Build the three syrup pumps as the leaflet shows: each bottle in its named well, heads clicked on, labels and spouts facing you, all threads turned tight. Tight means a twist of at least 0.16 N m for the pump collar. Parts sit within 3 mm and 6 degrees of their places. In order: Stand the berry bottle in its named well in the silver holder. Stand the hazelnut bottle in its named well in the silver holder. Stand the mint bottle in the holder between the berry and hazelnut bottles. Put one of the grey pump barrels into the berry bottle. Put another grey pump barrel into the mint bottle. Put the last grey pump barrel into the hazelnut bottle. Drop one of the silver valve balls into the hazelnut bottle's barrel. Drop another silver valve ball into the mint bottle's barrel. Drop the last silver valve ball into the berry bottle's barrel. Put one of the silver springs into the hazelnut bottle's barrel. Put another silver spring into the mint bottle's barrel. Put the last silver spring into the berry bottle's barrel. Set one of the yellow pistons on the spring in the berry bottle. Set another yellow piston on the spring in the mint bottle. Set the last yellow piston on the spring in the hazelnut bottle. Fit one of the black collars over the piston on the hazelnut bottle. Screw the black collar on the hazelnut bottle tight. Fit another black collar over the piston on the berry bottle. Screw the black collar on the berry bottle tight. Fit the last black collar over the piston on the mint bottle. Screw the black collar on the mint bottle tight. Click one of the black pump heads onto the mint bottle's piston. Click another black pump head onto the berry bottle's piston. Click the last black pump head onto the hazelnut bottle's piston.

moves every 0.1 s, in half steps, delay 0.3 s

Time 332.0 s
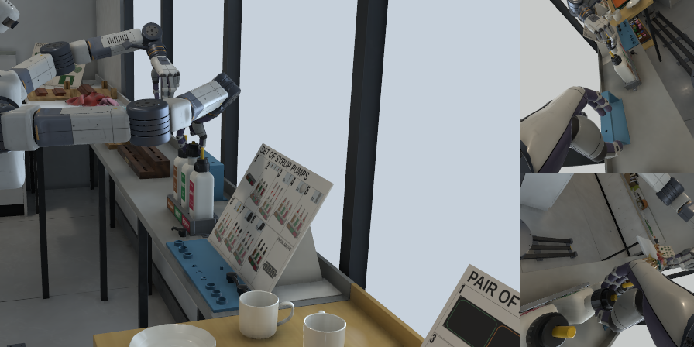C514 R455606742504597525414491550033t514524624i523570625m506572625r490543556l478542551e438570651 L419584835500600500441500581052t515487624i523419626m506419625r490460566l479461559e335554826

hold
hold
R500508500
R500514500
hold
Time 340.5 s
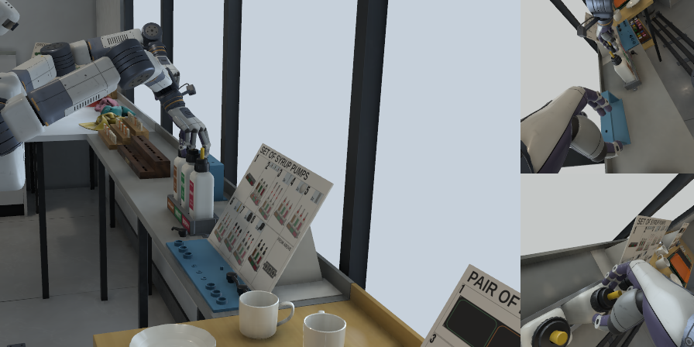C514 R455610743499600500582500442052t515514624i524580626m507580626r490539564l478539559e422541678 L419584835500600500441500581052t515487624i523419626m506419625r490460566l479461559e336555826

R500500500500438500500r500500501
R500500500500420500500
R500498500500412500500e522488420
R499498498500410500500
R499498498502410499500
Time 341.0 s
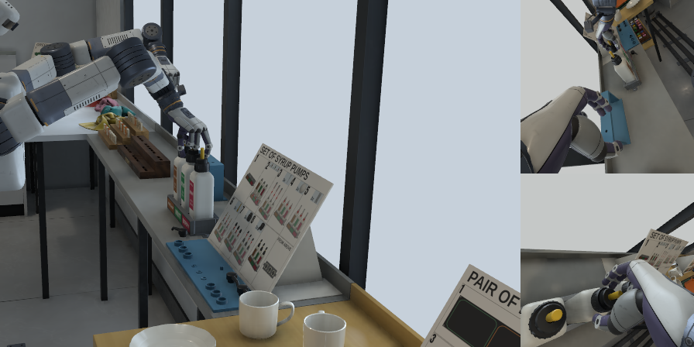C514 R455610744499600500596500470051t515514624i524580626m507580626r490540566l479539559e424539673 L419584835500600500441500581052t515487624i523419626m506419625r490460566l479461559e336555826

R500502500502410501500e523518418
R500502500502412501500
R500500500500412500500
R500500500500412500500
R502500499501412502500
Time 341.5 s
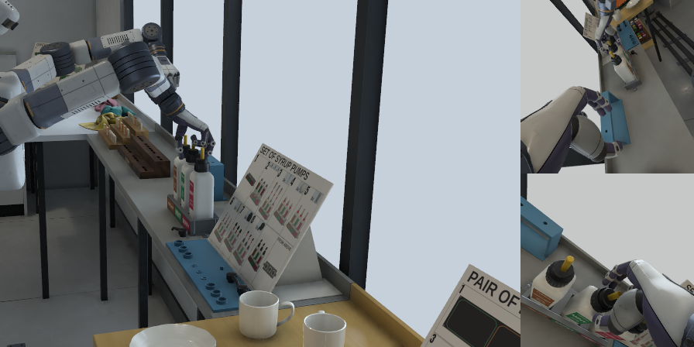C514 R455610743500600499593500538052t515514624i524580626m507580626r490540566l479539559e430540653 L418584835500600500441500581052t515487624i523419626m506419625r490460566l479461559e336555826

R502500499502414501500e519556465
R502500499502416501500
R502500499502414499500
R502502499500412500500
R502502499500410500500
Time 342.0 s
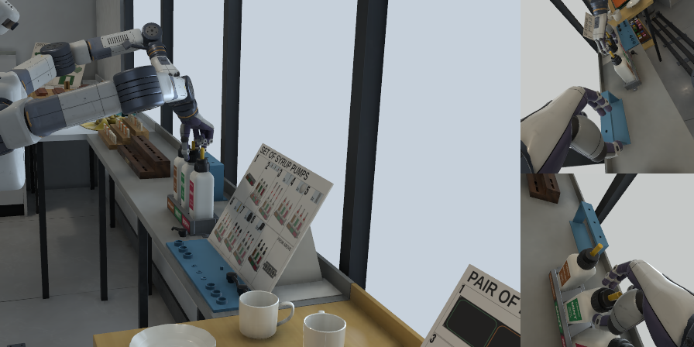C514 R455610743500600499535501593052t515514624i524580626m507580626r490540566l479539559e435551640 L419584835500600500441500581052t515487624i523419626m506419625r490460566l479461559e336555826

R501502502501410502500e508552554
R499500502501410502500
R498500501500410500500
R498502501499410498500
R500502500499416498500e482500598
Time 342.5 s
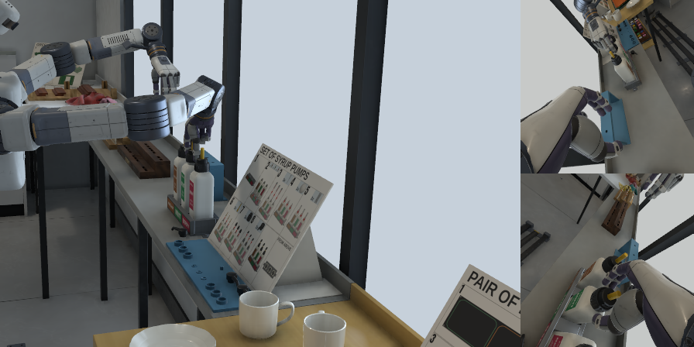C514 R455610743499600500463500593051t515514624i524580626m507580626r490540566l479539559e438567645 L419584835500600500441500581052t515487624i523419626m506419625r490460566l479461559e336554826

R501500502500430500500
R500498500500450500500
R500498500499474498500
R499502498498490499500
hold
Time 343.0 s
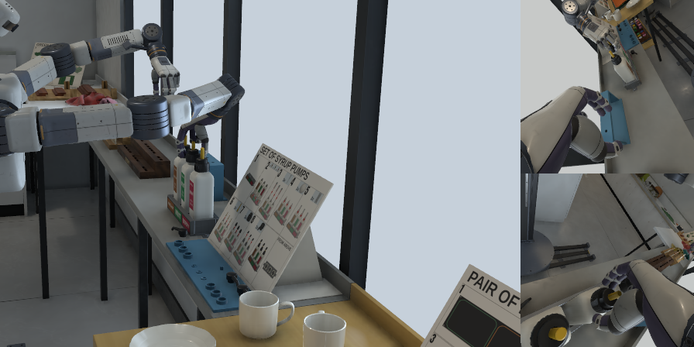C514 R455610743499600500415499552051t515514624i524580626m507580626r490540566l479539559e436570666 L419584835500600500441500581052t515487624i523419626m506419625r490460566l479461559e336555826

hold
hold
hold
Rt500508500i500491500m499491500
Rt500506499i499496499m499497499
Rt500501500m500498500
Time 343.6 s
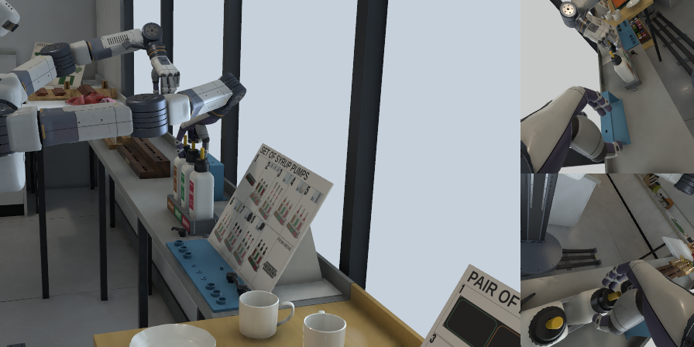C514 R455610743499600500409500542051t515514624i524580626m507580626r490540566l479539559e434570671 L419584835500600500441500581052t515487624i523419626m506419625r490460566l479461559e336555826

Rt500503500i500494500m500495500
Ri500496500m500495500
Rt500504500i500496500m500495500
Rt501508499i500496499m500497499
Rt502524494i499488497m500489496r500501498l500501498
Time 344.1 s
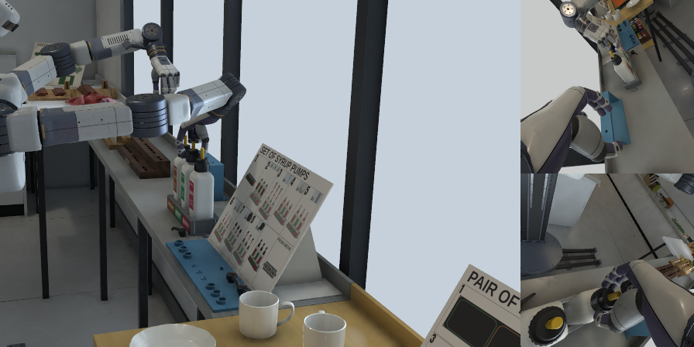C514 R455610743500600500409500542041t515518624i523574625m506575625r490540566l479539559e434570671 L419584835500600500441500581052t515487624i523419626m506419625r490460566l479461559e336555826

Rt504537486i498481495m499483493r500500497l500500497
Rt504537486i497481494m499483493l501500497
R500498500t504535487i497480494m499482493r500500497l501500497
Rt504532489i498481495m500483494r500500497
R500500500500506500500t503529491i499483496m500485495r500500497l500500498
R500502500500520500500t502525492i499486497m500488496r500500497l500500498
R500504500500538500500t502521494i498488497m500490497l500500498
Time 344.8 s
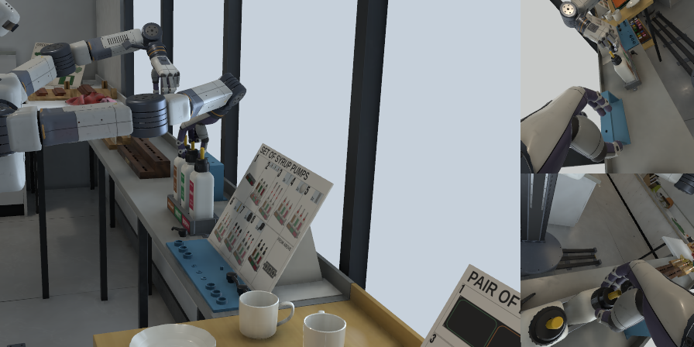C514 R455610743500600500409500542032t515523624i523571625m505570625r491540562l479539556e434570671 L419584835500600500441500581052t515487624i523419626m506419625r490460566l479461559e336555826

R500504500500562500500t502517496i498490498m500491498r499501498l500501498
R502504499500578500500t502515497i498491498m500492498e518492402
R501504498500588500500m500493498r500501498l500501499
R500504500500590500500t502517496r500501499l500501499
R500504500502590499500t503519496i499491498m500492498
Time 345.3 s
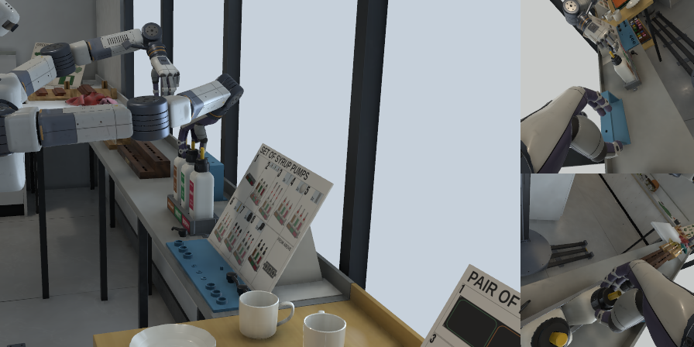C514 R455610744500600499418500557033t514522624i524570625m506570625r491540559l479539553e436571663 L419584835500600500441500581052t515487624i523419626m506419625r490460566l479461559e336555826

R500502500502590499500t503521495i499490498m500491497r500502499l500501499e495454437
R499502498500590500500t503522495i499489498
R500502500500588500500e483422478
R500502500500586500500t503521495
R500502500499586498500t503520495
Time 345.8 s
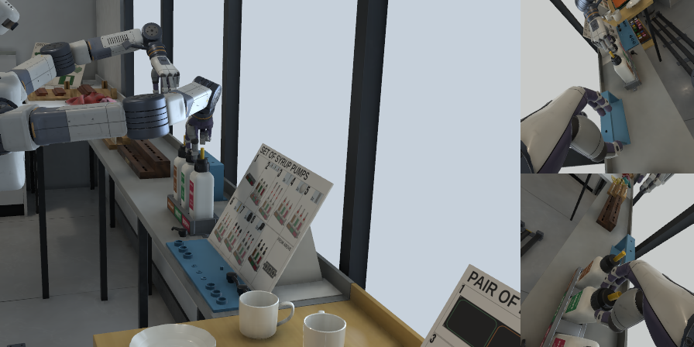C514 R455610743500600500485500599033t514522624i524570625m506570625r490542557l478541551e438564642 L419584835500600500441500581052t515487624i523419626m506419625r490460566l479461559e336555826

R498502501499588498500t503519495i498490497
R498502501498590501500
R500502500498590501500t503518496m500492498e476450559
R502502501498590499500t503519495m500491497
R501502502498590499500t503522495i499489498
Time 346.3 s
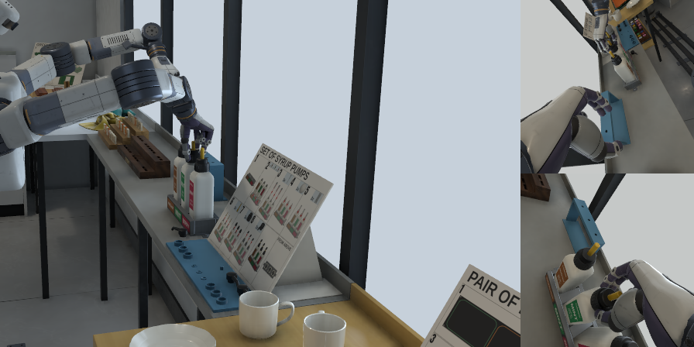C514 R455610743500600500549500587033t514522624i524570626m506570625r490543556l478542551e433546642 L419584835500600500441500581052t515487624i523419626m506419625r490460566l479461559e336555826

R500502500498592501500t503522494e475478583
R500502500498592501500i498488497m499490497
R500502500498590499500e487512581
R499502502498590499500
R500502500498586501500
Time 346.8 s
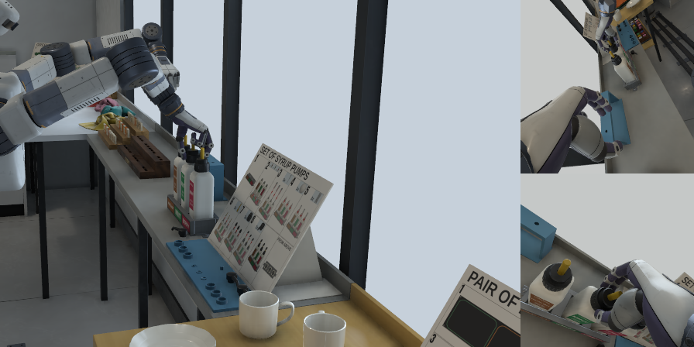C514 R455611743499600500597501523033t515522624i524570625m506570625r490543556l478542551e428537657 L419584835500600500441500581052t515487624i523419626m506419625r490460566l479461559e336555826

R498500501498572501500
R498500501498552501500t502515497i499492498m500494498
R498500501498528501500t500504500i500498500m500498500
Rt500499500i500501500m500501500
R500500500500502500500t500497500i500503500m500503500
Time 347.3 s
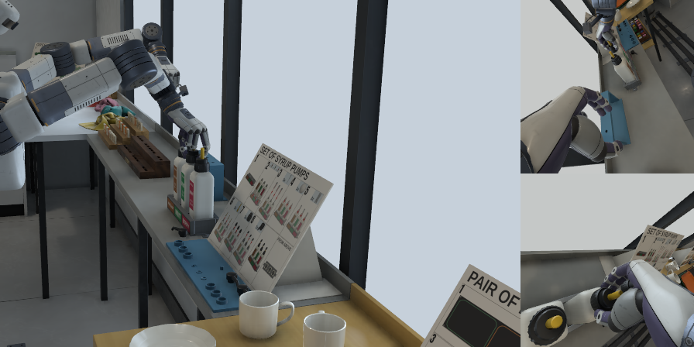C514 R455611743500600500588500453033t515522624i523570625m505570625r490543556l478542551e424541675 L419584835500600500441500581052t515487624i523419626m506419625r490460566l479461559e336554826

R500502500t500495500i500505500m500506500
Rt501492500i500509500m500510500r500498503l500499501
Rt500495500i500506500m501507500r500498506l501498505
Rr500499504l500498504
Rr500500502l500499503
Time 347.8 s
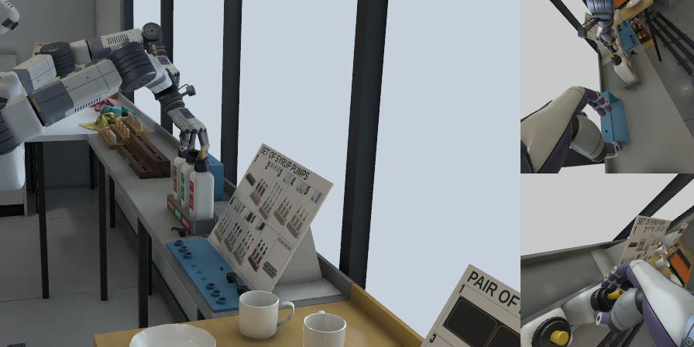C514 R455611743500600500582500442041t515518624i523574625m506573625r490543556l478542551e424542678 L419584835500600500441500581052t515487624i523419626m506419625r490460566l479461559e336554826

Rt500501500r500500502l500499504
hold
Rr500500502l501500503
Rr500500502
hold
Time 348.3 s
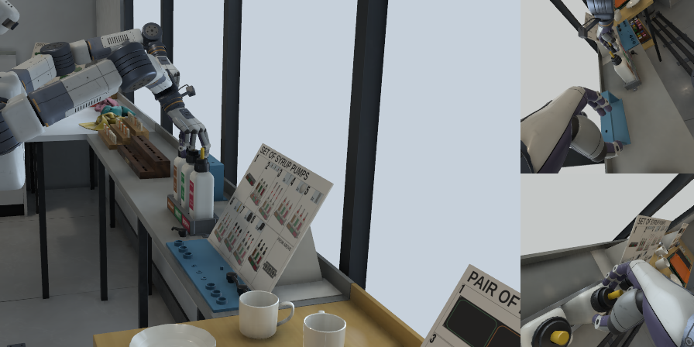C514 R455611743500600500582500442052t515513624i523580625m506580625r490541561l478539555e424542678 L419584835500600500441500581052t515487624i523419626m506419625r490460566l479461559e336554826

R500500500500496500500r499500502l500500501
R500498500500484500500
R500498500500466500500
R500498500500442500500r500499501e512482450
R499500498501422502500
R499500498501412502500
